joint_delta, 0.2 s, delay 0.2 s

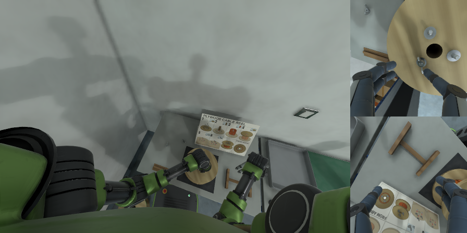R joints 31 -17 113 -18 -60 -152, 352 -422 188, 0 0 -100, -56 83 0, 112, tips 0 -65 145, 12 64 147, -12 64 147. L joints -56 -1 94 15 -74 140, 294 -98 153, 2 28 -96, -6 -96 -28, 56, tips 0 40 146, 12 -33 146, -12 -34 146. Torso joints 842. Base. Camera 102 9 1033, 55 9 -83, 15 -99 0

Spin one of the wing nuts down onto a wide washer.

R499501499499500501501t500500500i500500500m500500500 L529470531510490471496t500496499i500500500m500501500 B500500500
